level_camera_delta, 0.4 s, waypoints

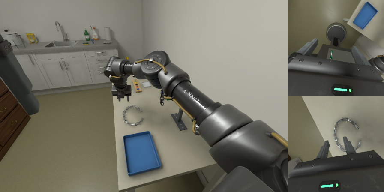R -131 483 645, -1 94 34, 100 0 2, 45. L -198 98 93, 0 100 0, 87 0 50, 110. Base. Head -30 35. Camera 1447, 0 58 82, 100 0 0

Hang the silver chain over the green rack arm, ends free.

R488583500504504500500 L500500500
